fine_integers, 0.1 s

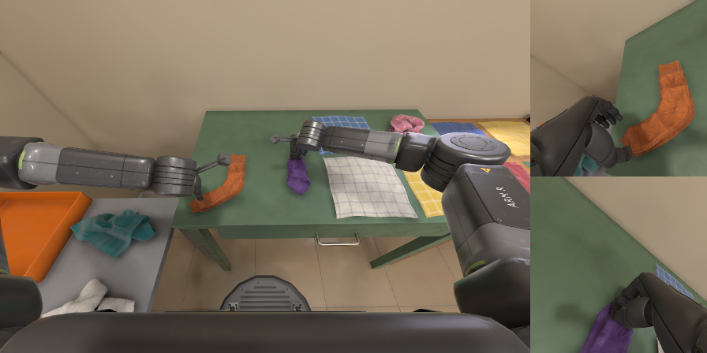R 579 -112 877, 0 0 -100, 100 1 0, 0, tips 14 40 125, 20 52 126, 4 50 126, -13 47 121, -28 49 109. L 380 207 943, 0 0 -100, -86 -50 0, 48, tips 15 -16 124, 21 -78 126, 4 -79 125, -13 -79 122, -27 -81 109. Base. Head 0 52. Camera 74 1 1414, 60 0 -80, 0 -100 0
57895,-11226,87725,-22089,-22338,-78,0,1402,4013,12514,1981,5199,12602,445,4950,12569,-1266,4715,12119,-2801,4888,10906,38017,20698,94295,27215,-15608,35,4779,1472,-1565,12435,2073,-7832,12569,408,-7856,12528,-1276,-7852,12181,-2740,-8077,10915,0,0,0,-8,9066

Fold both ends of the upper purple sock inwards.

57677,-11389,88202,-22313,-22370,-154,0,1853,7285,10935,1945,3283,11812,492,4056,12088,-1263,4696,12110,-2791,4883,10906,38061,20680,94280,27224,-15615,18,4767,1483,-1513,12435,2070,-7838,12567,412,-7870,12523,-1273,-7860,12179,-2742,-8049,10910,-18,0,-7,-9,9065
